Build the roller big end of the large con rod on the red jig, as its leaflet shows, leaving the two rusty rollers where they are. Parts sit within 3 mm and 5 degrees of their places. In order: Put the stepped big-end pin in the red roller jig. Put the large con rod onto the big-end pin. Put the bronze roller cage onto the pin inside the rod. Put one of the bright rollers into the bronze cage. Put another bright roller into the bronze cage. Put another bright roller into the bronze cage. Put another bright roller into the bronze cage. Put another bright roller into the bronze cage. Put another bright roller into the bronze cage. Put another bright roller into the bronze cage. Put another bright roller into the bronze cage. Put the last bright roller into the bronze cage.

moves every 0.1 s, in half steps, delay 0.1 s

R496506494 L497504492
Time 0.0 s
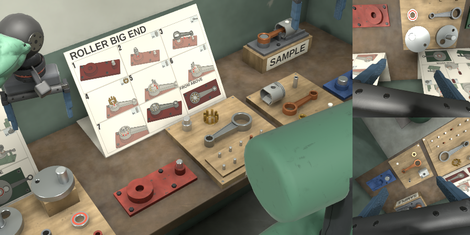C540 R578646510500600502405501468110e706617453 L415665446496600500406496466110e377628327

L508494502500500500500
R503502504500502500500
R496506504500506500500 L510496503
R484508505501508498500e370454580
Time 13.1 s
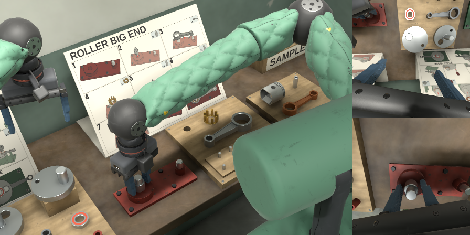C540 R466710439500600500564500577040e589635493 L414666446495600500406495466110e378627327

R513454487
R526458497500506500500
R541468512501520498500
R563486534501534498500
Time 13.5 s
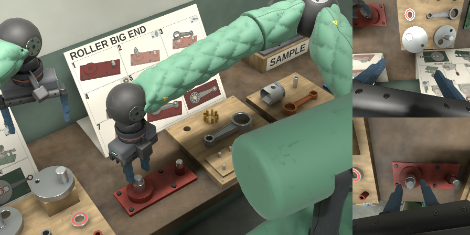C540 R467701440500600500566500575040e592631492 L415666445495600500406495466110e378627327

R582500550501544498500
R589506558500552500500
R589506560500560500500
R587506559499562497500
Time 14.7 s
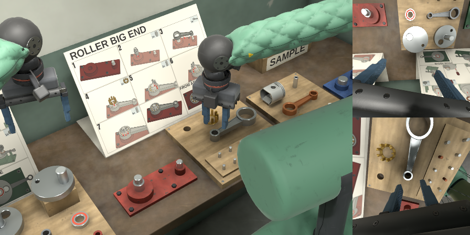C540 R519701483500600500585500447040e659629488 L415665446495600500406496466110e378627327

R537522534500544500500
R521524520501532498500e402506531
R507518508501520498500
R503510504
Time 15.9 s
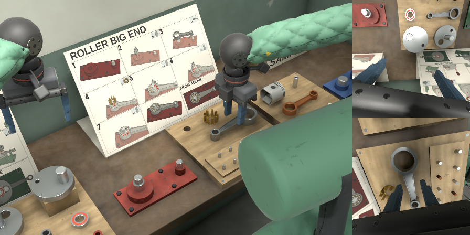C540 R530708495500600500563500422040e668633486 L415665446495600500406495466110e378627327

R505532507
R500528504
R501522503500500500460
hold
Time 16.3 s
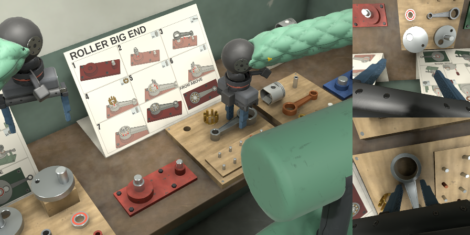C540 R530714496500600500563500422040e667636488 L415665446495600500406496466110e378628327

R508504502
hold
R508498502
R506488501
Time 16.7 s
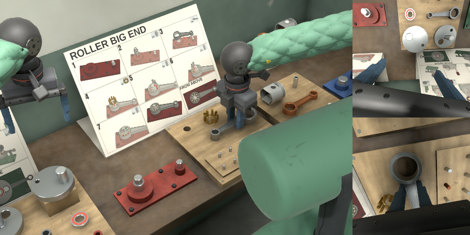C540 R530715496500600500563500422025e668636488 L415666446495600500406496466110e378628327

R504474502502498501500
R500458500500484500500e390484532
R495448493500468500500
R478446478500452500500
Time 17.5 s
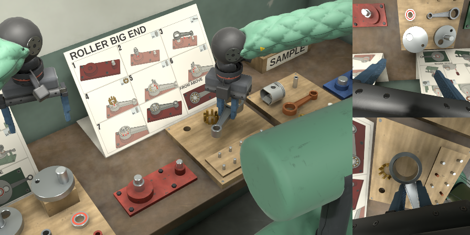C540 R520700486500600500596500472025e657631490 L415665446495600500406496466110e378628327

R443492445500414500500e326518543
R445492441500412500500e324524539
R448492443499414502500e326528534
R448490443499414502500e326530529
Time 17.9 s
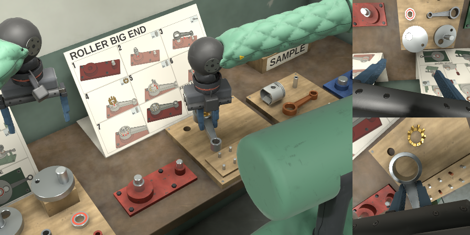C540 R507699474501600501592499538025e642632494 L414666446495600500406496466110e378627327

R446492442500412500500e321534527
R444492443500414500500e319536521
R441492444499414502500e318540514
R443494445497414501500e324542508
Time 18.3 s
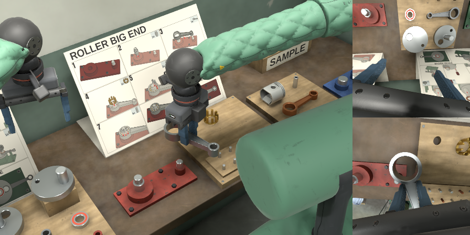C540 R494698461500600501548499588025e624634496 L415665446495600500406495466110e378627327

R443492440500412500500
R447494440500412500500
R455496446500414500500
R468504457499426502500
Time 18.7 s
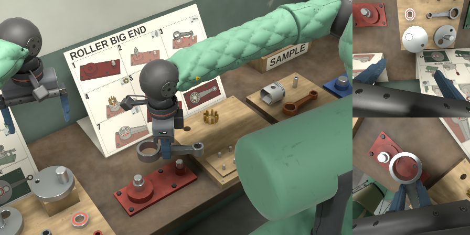C540 R481697449501600500483500599025e607638497 L414666446495600500406496466110e378627327

R482512464499438502500
R495516475500456500500
R504512482500472500500
R508506484500484500500
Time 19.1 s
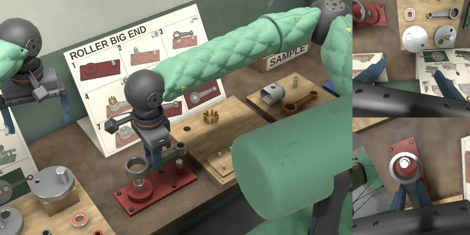C540 R476699446500600500448500585025e601642497 L414666446495600500406495466110e378627327

hold
hold
hold
R505516485
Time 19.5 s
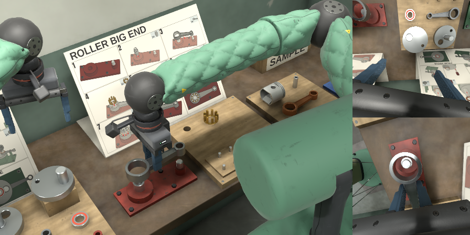C540 R476700445500600500443500582025e601643497 L415665445495600500406495466110e378627327

R502530483
R503532486500496500500
R505524489
R507514490
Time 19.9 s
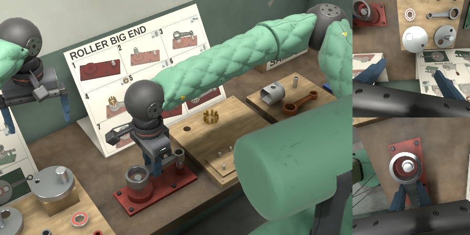C540 R475705444500600500442500582025e599646498 L414666446495600500406496466110e378627327

hold
hold
hold
R508500488
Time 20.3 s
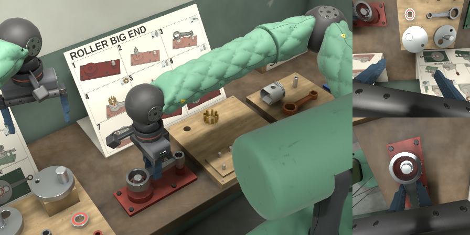C540 R475707444500600500443500582025e600647498 L415666446495600500406495466110e378627327

R507504490
R507508490e416530489
R505512489
R504516491
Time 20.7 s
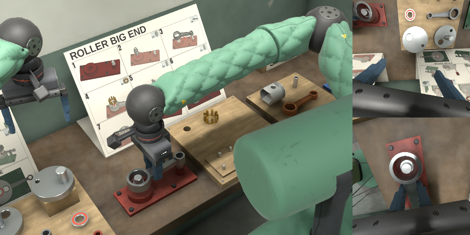C540 R476708444500600500442500582025e599646498 L415666446495600500406495466110e378627327

R504516491
R507508490
hold
R505498489
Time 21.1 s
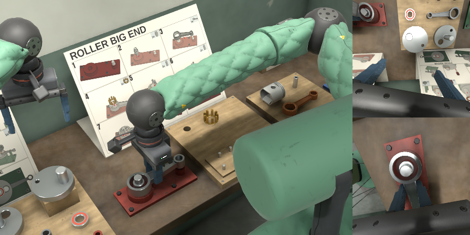C540 R476711444500600500442500582025e599648498 L415666446495600500406495466110e378627327

hold
hold
R505502489
R504504491
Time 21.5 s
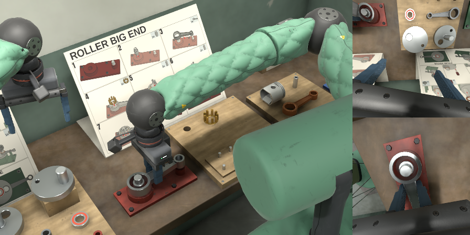C540 R475711444500600500442500582025e599648498 L415666446495600500406495466110e378627327

R504504491
R504506491500498500515
hold
hold
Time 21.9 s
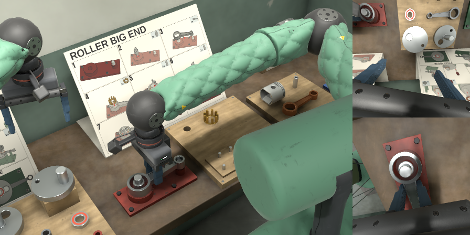C540 R475712445500600500443500582040e599649498 L415665446495600500406495466110e378627327

hold
R506500492
R506486492
R506468492500498500516
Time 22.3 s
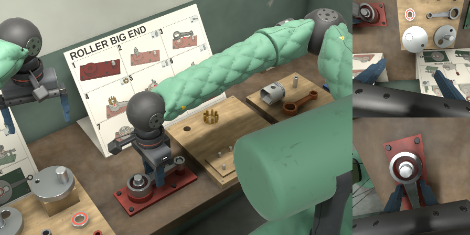C540 R476711445500600500442500582040e599648498 L414666446495600500406496466110e378627327

R510454498
R517452506500500500500
R534458530
R550472556501502498500
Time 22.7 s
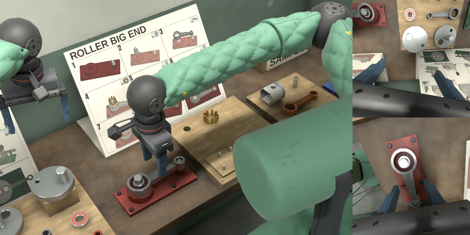C540 R478701450500600500444500583056e606644498 L414666445495600500406496466110e378627327

R559488570
R558500572500500500500
R556506575500502500500e480536508
R556508575e474532507
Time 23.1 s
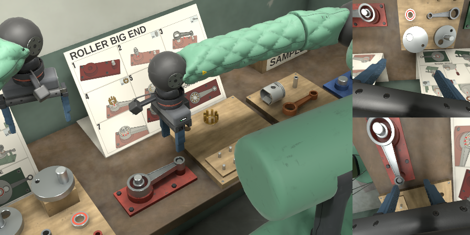C540 R491699467500600500446500584056e624646499 L415665446495600500406495466110e378627327

R554508576500502500500e467536508
R552508580e462534508
R553506582500502500500
R552506584500504500500
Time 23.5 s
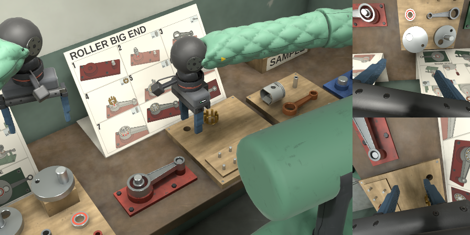C540 R502701485500600500448500585056e640649499 L415666446495600500406496466110e378627327

R551506581500506500500
R546508574
R535516555500504500500
R523524538501504498500
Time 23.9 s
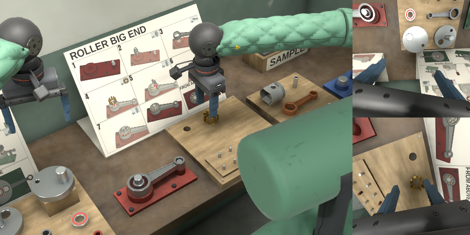C540 R512703500500600499451500587056e651653497 L415665446495600500406496466110e378628327

R510524521
R503518508500502500500
hold
hold
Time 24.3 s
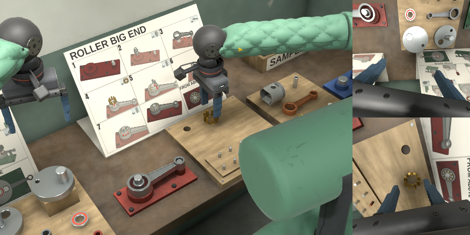C540 R513707503501600500452501588056e652655497 L415666446495600500406496466110e378628327

hold
hold
R505516503
R507532504
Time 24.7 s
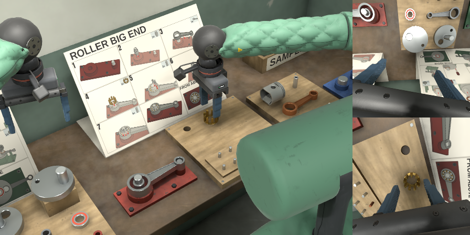C540 R513708503500600500452500588056e652656497 L415665446495600500406496466110e378627327

R506528505e392520524
R503514504
hold
R502504501
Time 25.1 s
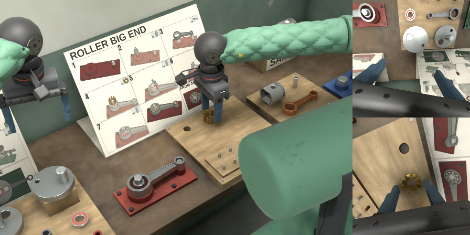C540 R514712503500600500452500588056e652657497 L415665446495600500406495466110e378627327

R503502504502502501460
R503502504502502501460
R504500502499500502460
R504500500499500502460
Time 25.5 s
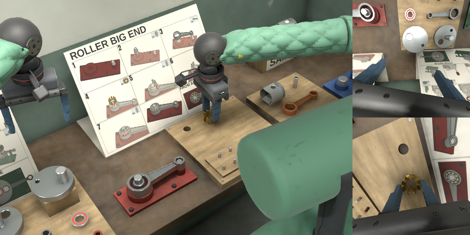C540 R513712503500600501453500588042e652657497 L415666446495600500406496466110e378627327

R504498502500500500490
R502488501500500500490
R500474500500498500490
R496456494500496500500
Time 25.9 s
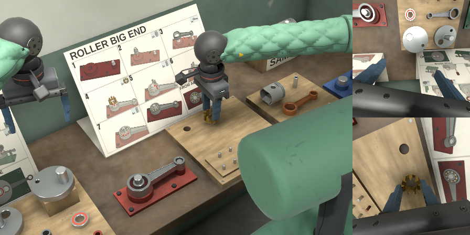C540 R513710503500600500453500588042e653656497 L415665446495600500406496466110e378627327

R487444480500492500500
R470448453500490500500
R451462428498492499500
R440476414498490499500
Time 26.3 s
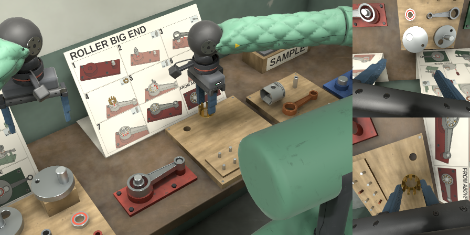C540 R508699495500600501448500585042e649651497 L415665446495600500406495466110e378627327

R438488409499490502500e321498518
R437494406499490502500e318496512
R439492407500490500500
R441492408500492500500
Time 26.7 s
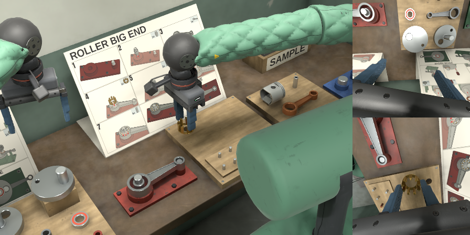C540 R492696473501600501441500581042e627645499 L414666446495600500406496466110e378627327

R439492402499490502500
R440492401499490502500
R443492400499490502500
R448494407500488500500
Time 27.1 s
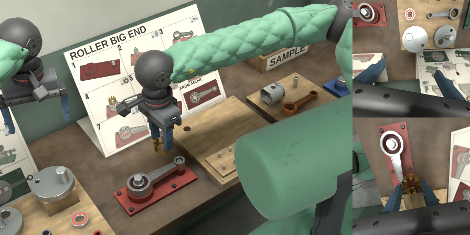C540 R478694453500600500437500577042e606641498 L415666446495600500406495466110e378627327

R454498412500488500500
R465504427498488499500
R479510445499488502500e371530476
R492516462499490502500e393536482
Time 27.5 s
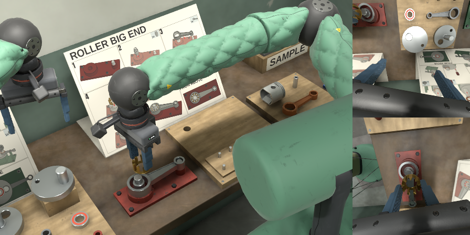C540 R467695440500600500431500573042e592639495 L414666446495600500406496466110e378627327

R503516477e404544486
R511510483500494500500e412546487
Re415540487
R511502483
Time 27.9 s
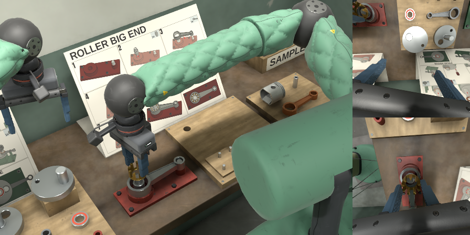C540 R467697439500600500430500571042e590640495 L415666446495600500406495466110e378627327

hold
R509506482
R508512484
R506518483
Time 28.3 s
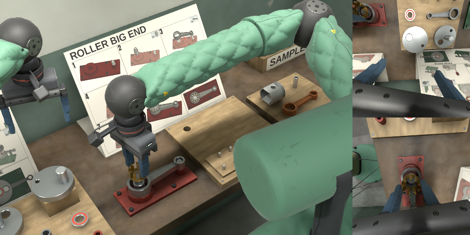C540 R467697439500600500430500571042e590640495 L415665445495600500406495466110e378627327

R506518483
R507514486
R509508487
R510504485
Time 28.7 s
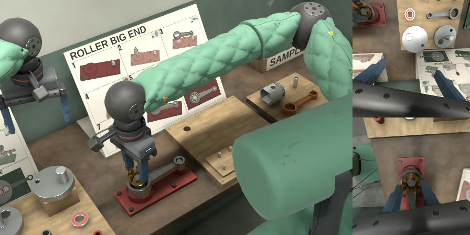C540 R466701438500600500430500571042e589642495 L414666446495600500406496466110e378627327

hold
hold
R511508483
R511514483501494498500
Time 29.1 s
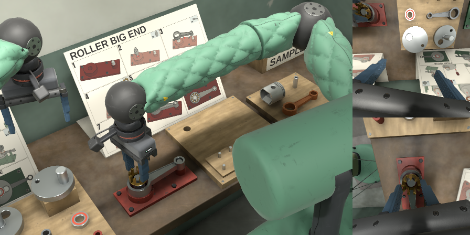C540 R466701438500600500430500571042e589642495 L415666445495600500406495466110e378627327

R508514484
R507512486500496500500
R506512487
R508512488
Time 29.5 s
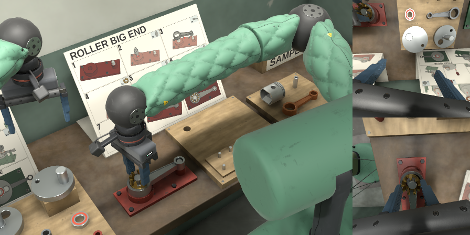C540 R467703438500600500429500570042e589643495 L415666446495600500406495466110e378627327

hold
hold
hold
hold
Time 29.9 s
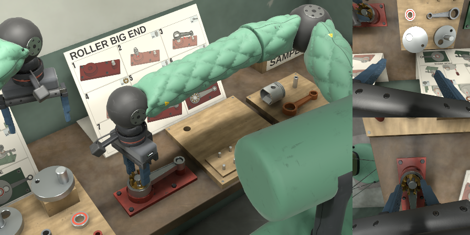C540 R467703438499600500429499570042e589643495 L415665446495600500406495466110e378627327

R507508490
R507506490
R507504490
R506504492
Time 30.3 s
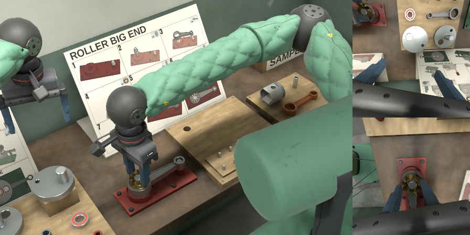C540 R467703438500600500429500570042e589643495 L415666446495600500406496466110e378627327

hold
hold
hold
R506504487
R506506487
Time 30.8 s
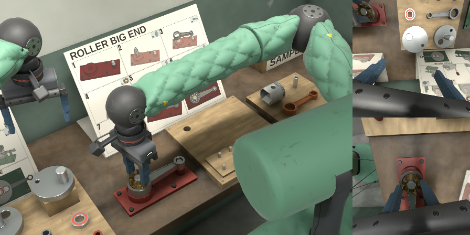C540 R466703438500600500429500570042e589644495 L415666446495600500406495466110e378627327

R506510487
R509512487
hold
hold
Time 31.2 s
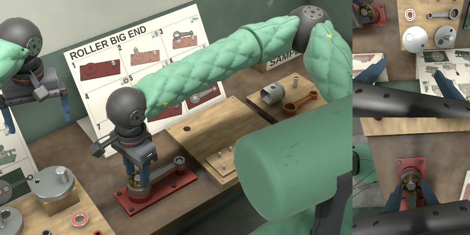C540 R466705438500600500429500570042e589644495 L415665446495600500406495466110e378627327

hold
hold
R507506486
R507512486
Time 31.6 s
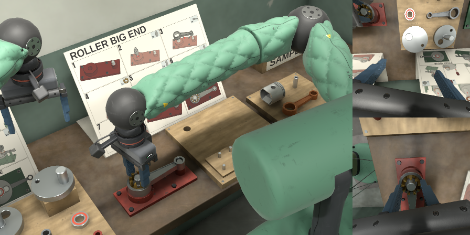C540 R466705438500600500429500571042e589645496 L414666446495600500406495466110e378627327

R509512487
R509510487500496500511
hold
hold
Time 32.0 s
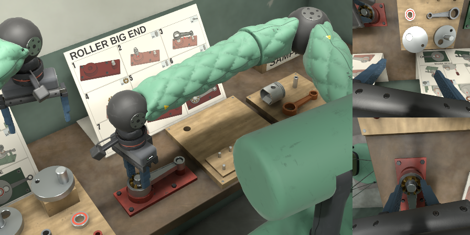C540 R467707438500600500429500570045e588646496 L415666446495600500406495466110e378627327

hold
R507500486
R507486486
R512470486500498500464
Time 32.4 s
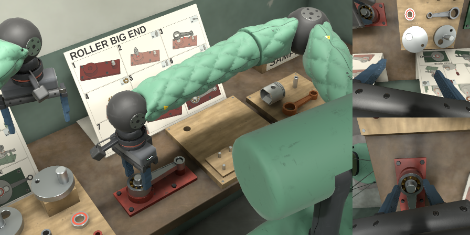C540 R466706439500600500429500570053e588645496 L415666446495600500406495466110e378627327

R530464490500500500500
R550468498501502498500
R578484510501504498500
R602502515500504500500
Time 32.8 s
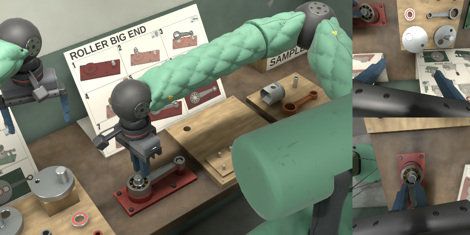C540 R472699441500600500431500573017e599642497 L414666446495600500406496466110e378627327

R611510520500504500500
R610510522500504500500e521536511
R606512522498506499500e521530508
R605512523499506497500
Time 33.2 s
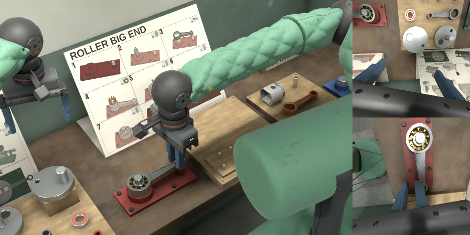C540 R496700447499600500436499576017e624644499 L415665445495600500406495466110e378627327

R595510525501506498500
R585510527500506500500
R564516523498506499500
R544524515499508497500
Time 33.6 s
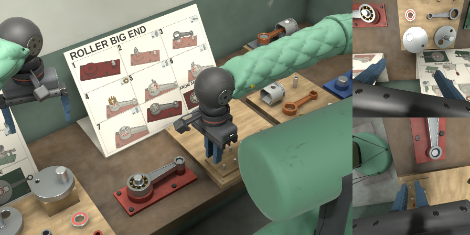C540 R515703451499600501439499579017e642648498 L415665445495600500406496466110e378627327

R523524507501506498500
R507520504500504500500
R501510503
R502502501
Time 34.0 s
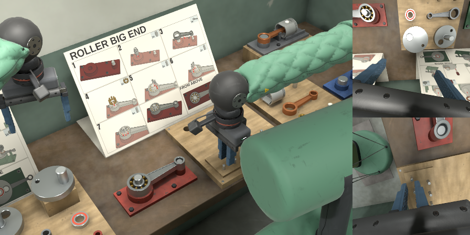C540 R521708454500600500443500582017e648652497 L415665446495600500406496466110e378628327

hold
hold
hold
hold
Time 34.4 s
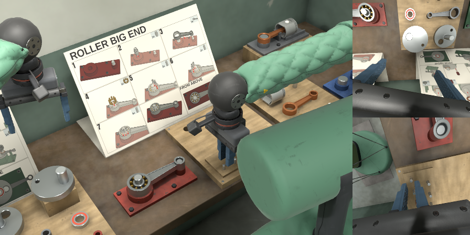C540 R521708454500600500443500582017e649651497 L415666446495600500406496466110e378627327

R504498500
R504500500
hold
R502500501
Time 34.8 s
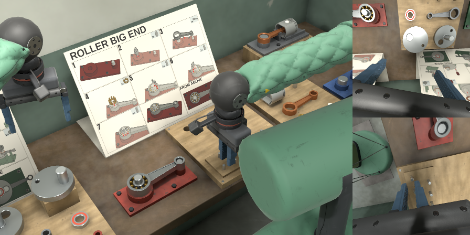C540 R521708453500600500443500582017e649651497 L415665446495600500406496466110e378627327

hold
hold
R497514501
R495526502
